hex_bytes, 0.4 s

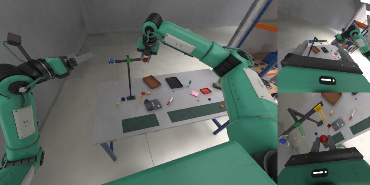R 41 287 580, -9 92 37, 98 15 -15, 28. L -237 178 390, 49 7 87, 85 -25 -46, 110. Camera 1599, 0 70 71, 100 0 0

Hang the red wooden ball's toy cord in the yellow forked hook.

9428D0862800800800FFB800803803800800800000
